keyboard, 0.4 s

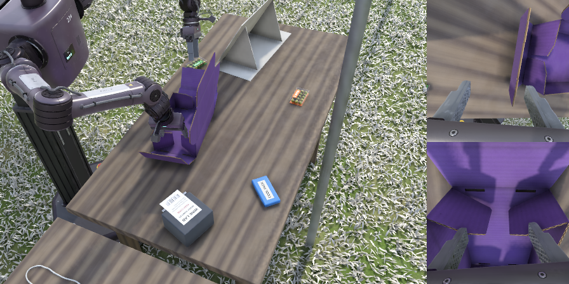R -202 1064 1045, 12 95 30, -98 7 18, 79. L -138 1006 1431, 1 89 -45, -19 -44 -88, 70. Base. Camera 1156, -4 73 68, 100 6 0

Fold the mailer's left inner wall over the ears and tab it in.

L> d5 f55 k13 e6 j2
